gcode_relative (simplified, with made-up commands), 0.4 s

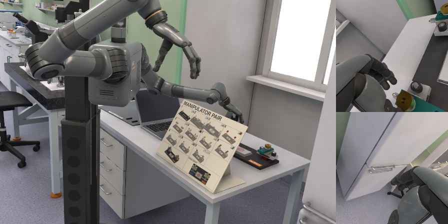R 337 -449 531, 0 1 -100, 98 -19 0, 96, tips 17 -13 122, 29 106 123, 6 107 125, -18 107 121. L 604 347 96, -1 0 -100, -98 -20 1, 46, tips 16 -12 124, 26 -75 125, 6 -75 125, -13 -40 66. Base. Camera 418 -1409 715, -9 95 -31, 99 12 7

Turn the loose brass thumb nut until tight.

T2 G91 G1 X22.0 Y-28.3 Z-0.5 A0.0 B0.0 C0.0 S37.4
T2 M100 (thumb) 0.9 -4.0 0.2
M100 (base) -0.1 0.0 0.1
